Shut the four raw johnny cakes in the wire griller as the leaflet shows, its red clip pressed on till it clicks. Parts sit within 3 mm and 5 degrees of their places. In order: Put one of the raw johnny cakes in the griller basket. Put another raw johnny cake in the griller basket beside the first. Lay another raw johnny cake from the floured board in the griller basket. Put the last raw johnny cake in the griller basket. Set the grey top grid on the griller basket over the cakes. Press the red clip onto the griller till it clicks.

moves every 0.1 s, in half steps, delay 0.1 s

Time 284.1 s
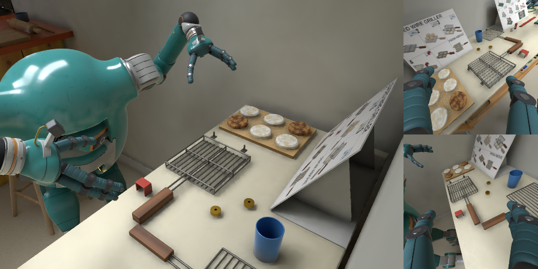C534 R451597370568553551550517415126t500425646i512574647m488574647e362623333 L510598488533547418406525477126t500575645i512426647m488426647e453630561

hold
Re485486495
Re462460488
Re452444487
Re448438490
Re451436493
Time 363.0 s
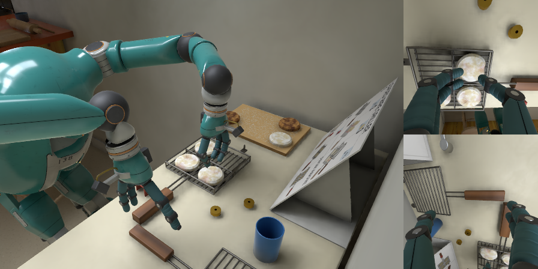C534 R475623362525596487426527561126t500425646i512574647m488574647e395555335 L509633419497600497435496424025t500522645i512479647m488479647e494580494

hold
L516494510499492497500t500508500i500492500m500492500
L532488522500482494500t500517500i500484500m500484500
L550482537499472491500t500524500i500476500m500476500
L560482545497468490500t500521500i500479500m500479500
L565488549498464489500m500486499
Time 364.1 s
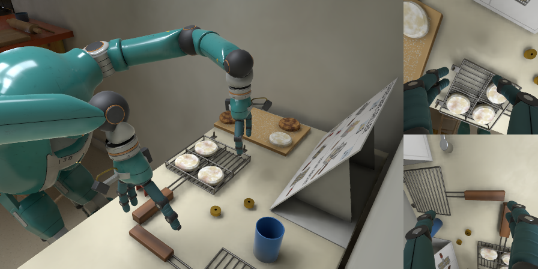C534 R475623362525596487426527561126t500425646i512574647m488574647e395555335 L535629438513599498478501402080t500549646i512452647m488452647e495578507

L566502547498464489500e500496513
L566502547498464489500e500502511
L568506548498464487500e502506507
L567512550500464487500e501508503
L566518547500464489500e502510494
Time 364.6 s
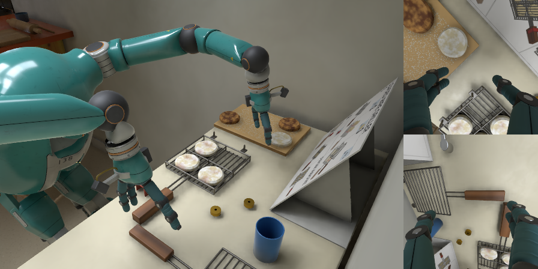C534 R475623362525596487426527561126t500425646i512574647m488574647e395555335 L554630451524597502512499401080t500549646i512452647m488452646e495578509

L561518543500466489500
L549516535499474491500
L534512525498482493500
L519506513499490496500
hold
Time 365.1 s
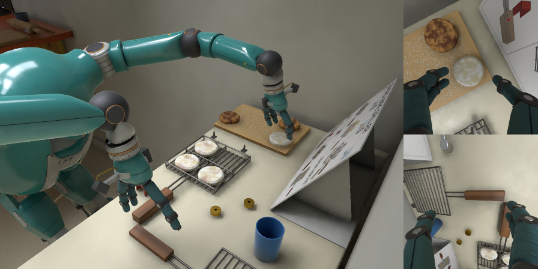C534 R475623362525596487426527561126t500425646i512574647m488574647e395556335 L566634460529595508535497406080t500549646i512452647m488452646e495581508

hold
hold
L502510501502498507500
L503520503502498513500
L502532501503498516500
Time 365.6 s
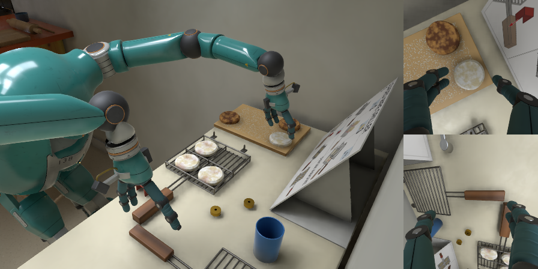C534 R475623362525596487426527561126t500425646i512574647m488574647e395556335 L567635461527596509537498407080t500549646i512452647m488452646e496582504

L502536501501498515500
L500536500
L500530500501500503500
L499518502
hold
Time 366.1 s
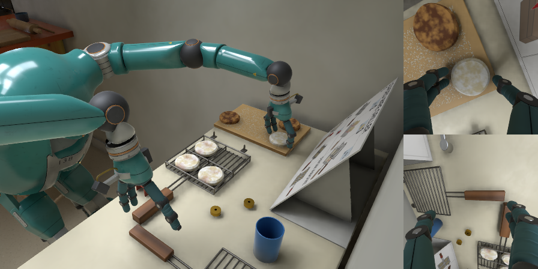C534 R475623362525596487426527561126t500425646i512574647m488574647e395556335 L568643461518598510538502408080t500549646i512452647m488452646e496587499

hold
hold
Lt500494500i500504500m500506501
hold
Li500504500
Li500504500
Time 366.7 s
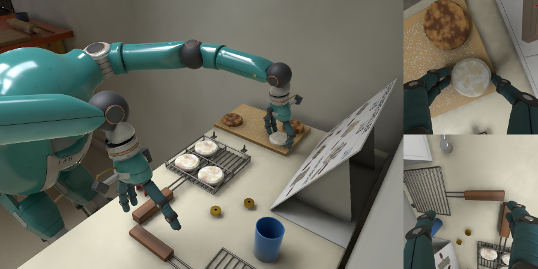C534 R474623362525596487426527561126t500425646i512574647m488574647e395556335 L567643461518598511538503408075t500546646i512454647m488453646e496587499

hold
Lt500501500i500500499m500501500
Lt500499500i500500499m500502500
hold
L497506508
L492506523497502501500
L486506540497502503500i500501501
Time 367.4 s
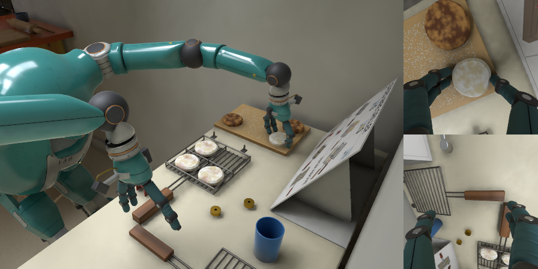C534 R475623362525596487426527561126t500425646i512574647m488574647e395556335 L567643462518598510538503407071t500545646i512457646m488456646e496587500

L480506555497502503500t500498500m500499501
L479506563499502504500i500502501m500498501
L479504565498500506500
L477504564496498505500t500498500m500497501
L475504563496494505500
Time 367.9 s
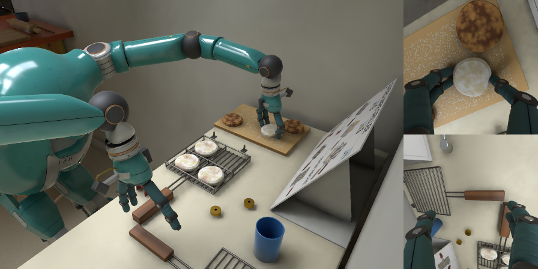C534 R475623362525596487426527561126t500425646i512574647m488574647e395556335 L562644476515599508537502407067t500544646i512459647m488460646e495585517

L475504563497492503500t500498500i500501500m500498501
L474504561499490502500t500498500
L471504562499486502500
L469504561499484502500t500498500i500501500m500498500
L470504559499482502500
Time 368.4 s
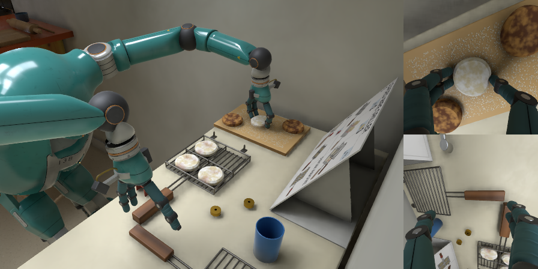C534 R475623362525596487426527561126t500425646i512574647m488574647e395556335 L555644492512599508545501411065t500543646i512459647m488461646e491583534

L469504557500480500500t500498500i500502500
L466504552500478500500
L467502545500476500500t500498500
L468502542499476502500m500498501
L469502540499478502500
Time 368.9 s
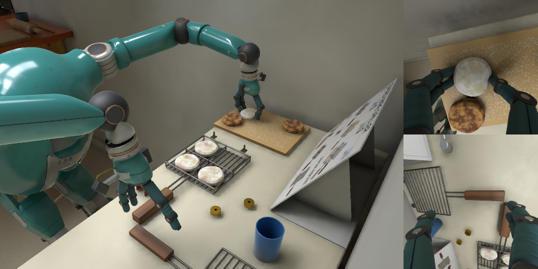C534 R475623362525596487426527561126t500425646i512574647m488574647e395556335 L546644506510599510563501423063t500542646i512461647m488461646e483581549

L469502538500478500500t500498500
L469502533500478500500
L471504528500482500500
L478502520500486500500
L486500514502490501500
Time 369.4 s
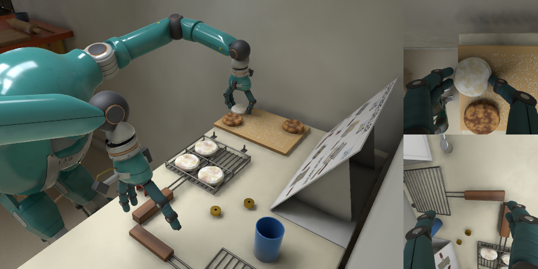C534 R475623362525596487426527561126t500425646i512574647m488574647e395556335 L539644514509599511576501435064t500541646i512461647m488460647e477579556

hold
hold
hold
L497502501
L494502504
hold
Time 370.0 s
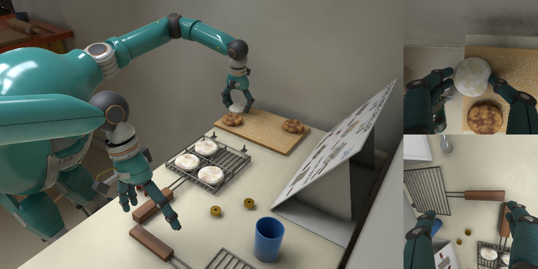C534 R475623362525596487426527561126t500425646i512574647m488574647e395556335 L538644515508599512577501436064t500541646i512461647m488460647e477579557

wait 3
Lt500499500
Lt500502500i500497500m500497500
Lt500506500i500493500m500493500
Lt500508500i500492500m500492500
Lt500507500
Lt500506499
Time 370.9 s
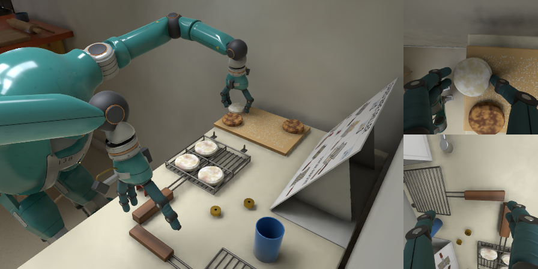C534 R475623362525596487426527561126t500425646i512574647m488574647e395556335 L537644515508599512577501436073t500545646i512455647m488455647e476579558

hold
hold
L500500500496500499500t500500501
L499500502489502494500t500498501
L497500503483502488500
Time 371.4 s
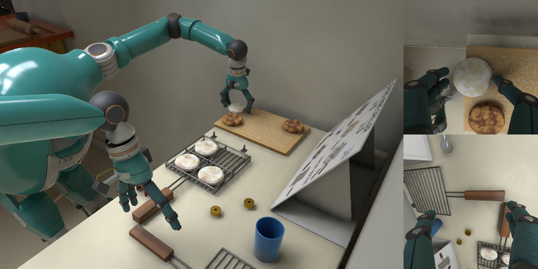C534 R475623362525596487426527561126t500425646i512574647m488574647e395556335 L537644515508599511577501436082t500551645i512453647m488452647e476579558

L494500504478502484500
L496502505473504482500
L499502504471504481500
L501502504471502479500
L501502504471500479500
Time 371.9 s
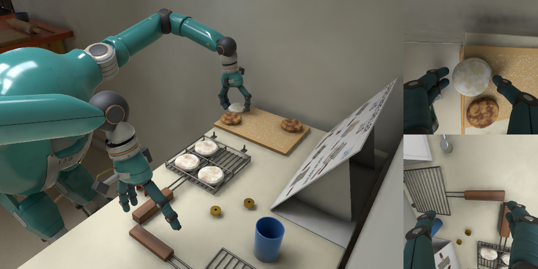C534 R475623362525596487426527561126t500425646i512574647m488574647e395556335 L537645516524596487573473437080t500549646i512453647m488452647e463576569

L501500503473500482500
L502498501476502483500
L503498499482502485500
L503498497486500486500
L506496496488500485500
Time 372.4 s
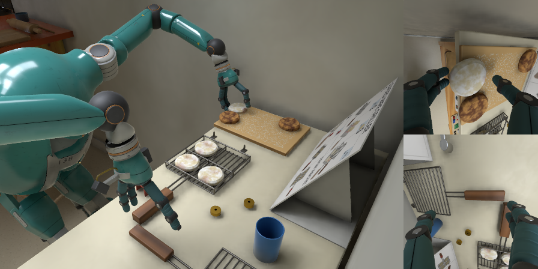C534 R475623362525596487426527561126t500425646i512574647m488574647e395556335 L538645516538587468567451444080t500549646i512453647m488452647e455574574

L506496496490500486500
L506496496490500488500
L505496498490500488500
L503490499493500491500
L501478498
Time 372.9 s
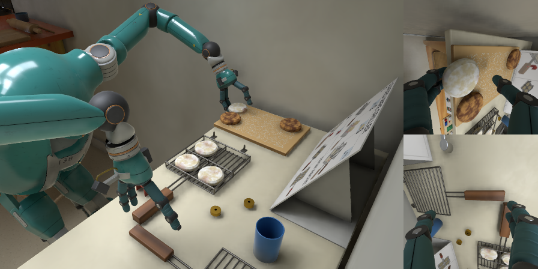C534 R475623362525596487426527561126t500425646i512574647m488574647e395556335 L539643514548578460560437450080t500549646i512453647m488452647e451573576

L503468497e494504504
L503466497
L503474497
hold
hold
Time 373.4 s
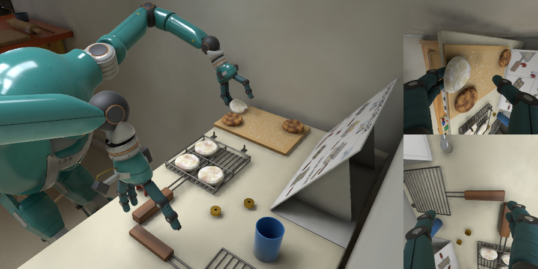C534 R475623362525596487426527561126t500425646i512574647m488574647e395555335 L540636514550576459559436451080t500549646i512452647m488452647e450573577

hold
L503492499504500506500t500492500i500507500m500507500
L503484497510500512500t500489500i500511500m500511500
L506482494514500516500i500511500m500511500
L509486493513500517500t500493500i500512500m500511500
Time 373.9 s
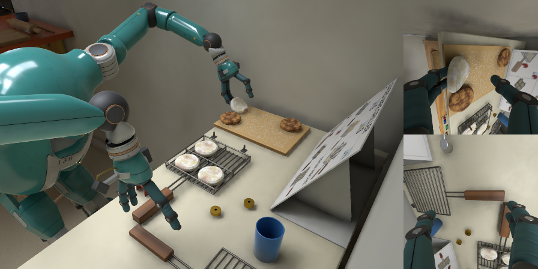C534 R475623362525596487426527561126t500425646i512574647m488574647e395555335 L540634513546580462561440449069t500543646i512457647m488456647e452573576

L510488491515500518500t500489500i500512500m500512500
L510490491515500518500t500489499i500512499m500512499
L510494491515500518500t500488499i500512499m500513499
L509498493515500518500t500494500i500506500m500506500
L509504493514500516500t500495500i500505500m500505500
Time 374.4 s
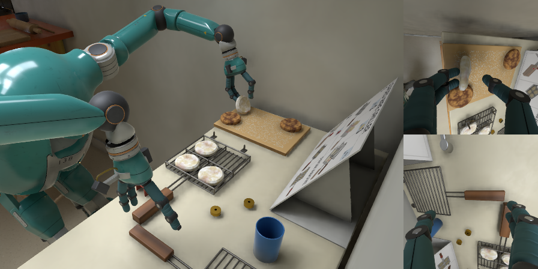C534 R475623362525596487426527561126t500425646i512574647m488574647e395555335 L543632511530592474570460441035t500527645i512475647m488475647e464575568

L508510495512500515500t500499500i500501500m500501500
L508514495510500512500t500498500i500502500m500502500
L506518494508500507500t500497500m500502500
L506522496505500504500t500498500
L503522497t500498500
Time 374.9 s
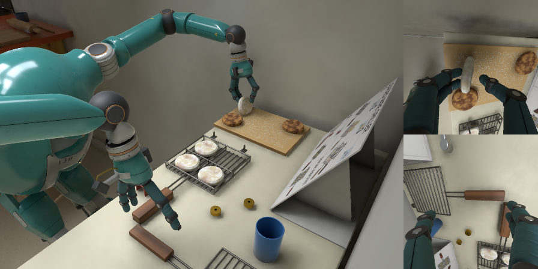C534 R475623362525596487426527561126t500425646i512574647m488574647e395555335 L544635510520596483574474438028t500523645i512478647m488478647e471577562

L503514499m500501500
hold
hold
hold
Lt500495500i500505500m500505500
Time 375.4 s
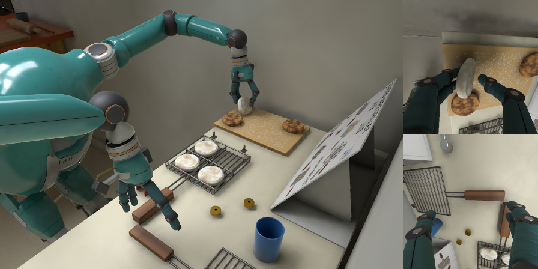C534 R475623362525596487426527561126t500425646i512574647m488574647e395555335 L545638510520597484574474438026t500522645i512479647m488479647e472578562

hold
Lt500495500i500506500m500505500
Lt500495500i500506500m500505500
Lt500499499i500502499m500502499
Lt500498499i500502499m500502499
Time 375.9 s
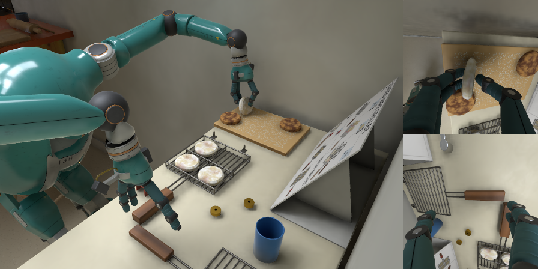C534 R475623362525596487426527561126t500425646i512574647m488574647e395555335 L545638510520597484574474438013t500515645i512485647m488484647e472578562

Lt500499500
Li500502500m500501500
hold
hold
hold
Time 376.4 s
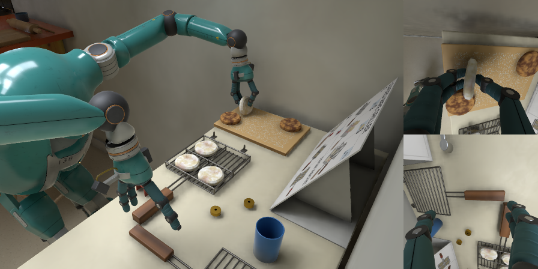C534 R475623362525596487426527561126t500425646i512574647m488574647e395555335 L545637510520597484574474438012t500515645i512487646m488485646e472578562

L499482502495506496500m500501500
L497462501488512491500
L495448496485518488500
L490446486485524488500t500498500
L486462463486530491500
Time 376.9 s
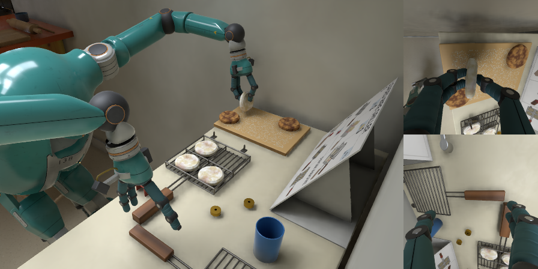C534 R475623362525596487426527561126t500425646i512574647m488574647e395555335 L544631509523594475567466434012t500515645i512487646m488485646e468576565

L483482441489534496500
L482494427492536499500t500499499i500502500m500502500
L481498423494538500500t500499499
L479500422494538500500e530498470
L480498420492538499500e531500468
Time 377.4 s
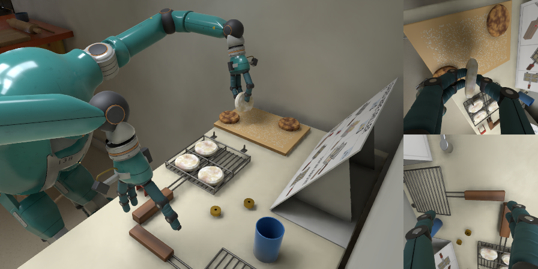C534 R475623362525596487426527561126t500425646i512574647m488574647e395555335 L539625494517590460543457420010t500514645i512487647m488486647e471577563

L480496420492536499500
L479500422494536500500
L479498422492538499500
L480500420492538499500
L480500420492536499500
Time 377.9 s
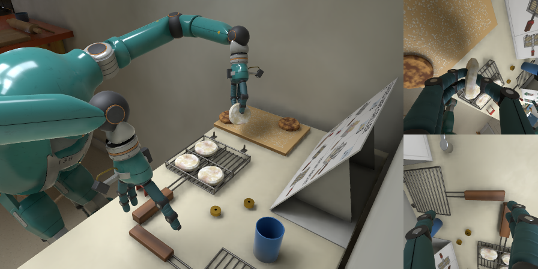C534 R475623362525596487426527561126t500425646i512574647m488574647e395556335 L533625472501587451513451414010t500514645i512488647m488486647e479578554

L480498420494536500500
L479498422494538500500e534506440
L480498420492538499500
L481498423492536499500
L480500425492536499500
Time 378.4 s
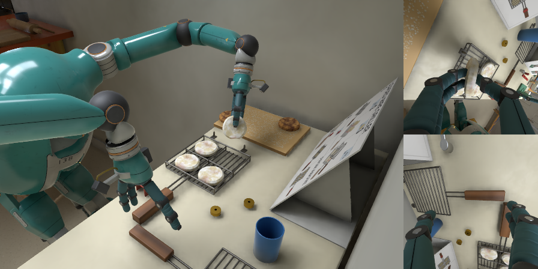C534 R475623362525596487426527561126t500425646i512574647m488574647e395555335 L527624451484584448483446418010t500514645i512488647m488486647e489581538

L484506439492536499500
L488514455491534501500
L492522474490530503500
L496524488489528502500
L499522497491524501500
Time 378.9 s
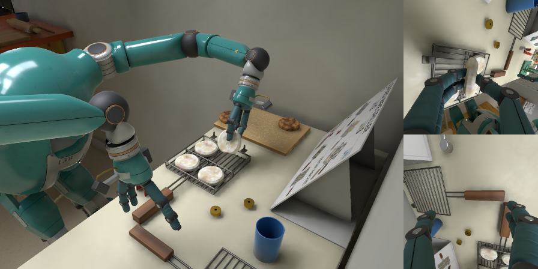C534 R475623362525596487426527561126t500425646i512574647m488574647e395555335 L523627436466579450458439432009t500514645i512488647m488486647e495587523

L498518499493518502500
hold
L500504500
L502500501500500500500
hold
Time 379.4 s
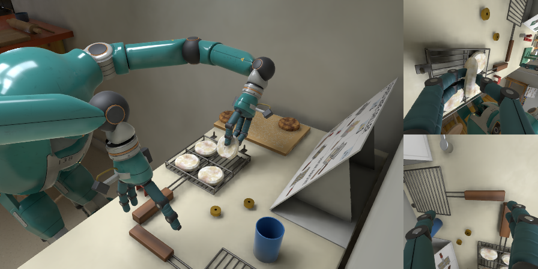C534 R475623362525596487426527561126t500425646i512574647m488574647e395555335 L523630436459576450451435442009t500514645i512488647m488486647e496591519

hold
hold
L499514497
L497528497500502500500
L495532496
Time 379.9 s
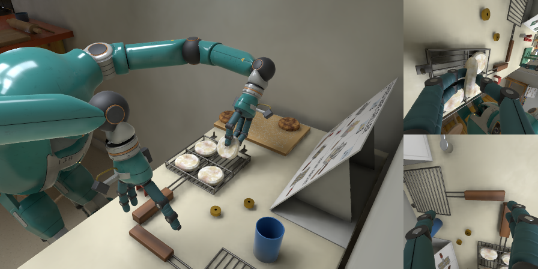C534 R475623362525596487426527561126t500425646i512574647m488574647e395555335 L522633436458576451451435442009t500514645i512488647m488486647e496592519

L496524494
L496518494
L496514494
L494510494
L494506494
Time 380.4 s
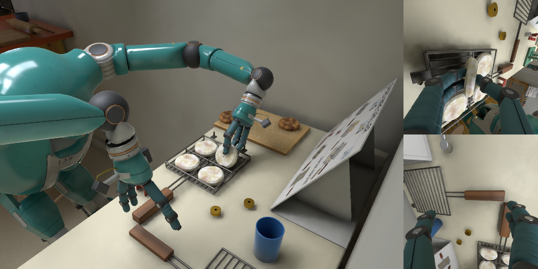C534 R475623362525596487426527561126t500425646i512574647m488574647e395555335 L521638434458576451450435442009t500514645i512488647m488486647e496595519

L496502494
hold
L500500500
hold
hold
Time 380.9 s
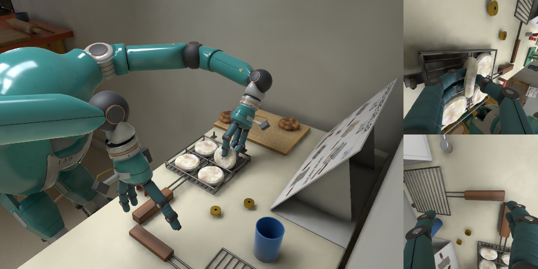C534 R475623362525596487426527561126t500425646i512574647m488574647e395555335 L521639433458576451450435442009t500514645i512488647m488486647e496595518

hold
L497496497503500499500t500501500i500498500m500499500
L495490496506500496500t500511501i500489501m500490501
L497484497510500489500t500521501i500478500m500480500
L500480500516500485500t500523500i500477500m500478500
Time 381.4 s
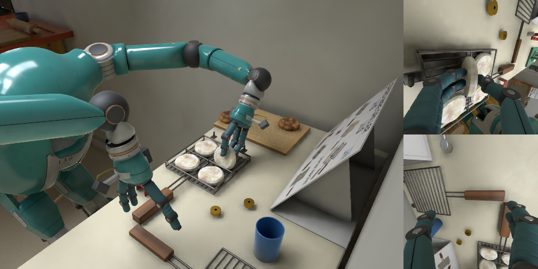C534 R475623362525596487426527561126t500425646i512574647m488574647e395555335 L520637433460579453449438440020t500519646i512483647m488482647e496594518

L500480500521500484500m500484499e498460487
L501484498523500483500
L499494497524500481500
L499506497525500479500
L498516499525500479500
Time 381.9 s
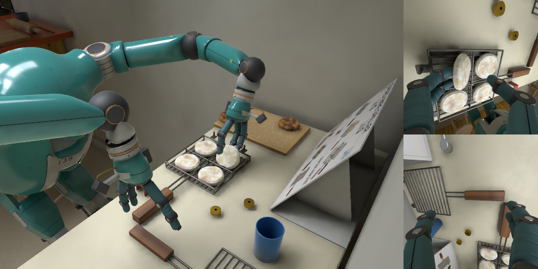C534 R475623362525596487426527561126t500425646i512574647m488574647e395555335 L520635433474592470441461430059t500539646i512463647m488462647e496585514

L498520499525500479500
L498522499522500480500
L498518499518500485500
L498516499515500488500
L500512500512502490500
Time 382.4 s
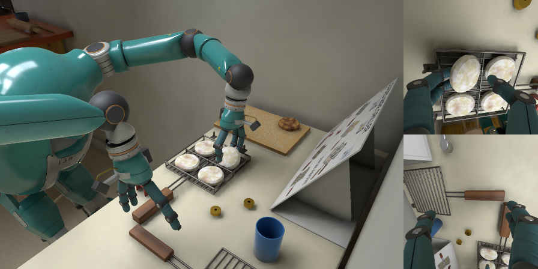C534 R475623362525596487426527561126t500425646i512574647m488574647e395555335 L521640434491599489436486424060t500539645i512462647m488462647e495581509

L505504504507502492500
L509500510505500498500
L512496515503498499500
L510492512
L509484510
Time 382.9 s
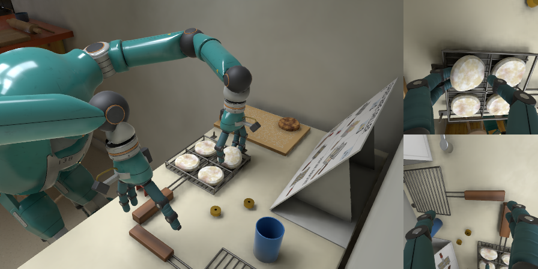C534 R475623362525596487426527561126t500425646i512574647m488574647e395556335 L523640436496600495436493424060t500539645i512462647m488462647e495580507

L506478506
L503472503
L500468500
L498478499
hold
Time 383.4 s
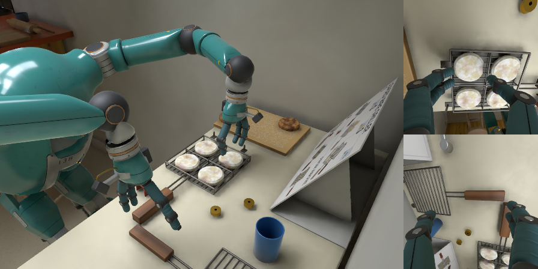C534 R475623362525596487426527561126t500425646i512574647m488574647e395556335 L524633437496600494435493424060t500539645i512462647m488462647e495578508

L500500500
hold
Lt500496500i500504500m500504500
L501506498503500499500t500488500i500512500m500512500
L503512497503500497500t500488500i500512500m500512500
L504518495506500496500t500488500i500513500m500512500
L504522495506500494500t500494499i500505499m500504499
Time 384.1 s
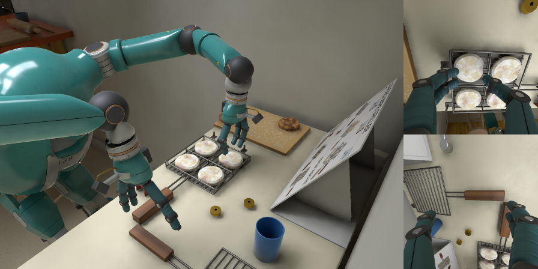C534 R475623362525596487426527561126t500425646i512574647m488574647e395556335 L524635436497600496436495424040t500529646i512472647m488472647e495578507

L501522496506500496500t500479493i500517495m500516496
L501520498t500496499i500504499m500503499
L501518498501498498500t500483494i500514496m500514496
L500516500t500507503i500495502m500496502
L500512500t500507503m500496502
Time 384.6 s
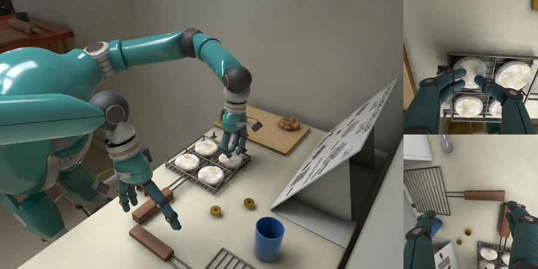C534 R475623362525596487426527561126t500425646i512574647m488574647e395556335 L525640436500600500436500423010t500512642i512486644m488485644e495579505

L500510500e501500498
L500510500e498494499
L498510499
L494508500
L489502500
